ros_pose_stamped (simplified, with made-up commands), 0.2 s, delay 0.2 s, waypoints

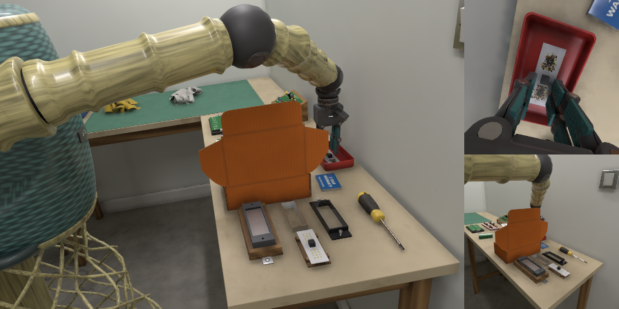R 870 221 36, 0 1 -100, -100 3 0, 27. Camera 456 -809 549, 9 90 -42, 98 -15 -12
pose: {position: {x: 0.8703, y: 0.2214, z: 0.0357}, orientation: {x: -0.697, y: 0.717, z: 0.004, w: 0.001}}
gripper: {position: 0.0275}

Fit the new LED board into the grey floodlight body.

pose: {position: {x: 0.8757, y: 0.1902, z: 0.0957}, orientation: {x: -0.700, y: 0.714, z: 0.002, w: 0.002}}
